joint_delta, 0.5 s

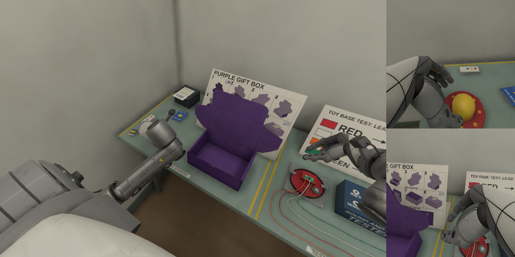R joints 37 47 -43 135 31 -76 95, 572 -80 238, 6 57 -82, 99 -11 0, 10, tips 15 32 135, 16 69 135, 7 47 80, -10 44 71. L joints -2 27 -11 123 -22 -104 120, 485 471 88, 54 11 -83, 20 -98 0, 68, tips 12 -9 134, 25 -93 136, 6 -93 135, -11 -94 131. Torso joints 760. Base. Head 33 46. Camera 122 44 660, 58 38 -72, 54 -84 0

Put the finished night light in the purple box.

R500500500501501499500501t500500500i500501500m500500499r500499500 L512496485414498565538499t500499500i500500500m500501500r500501500 B500500500
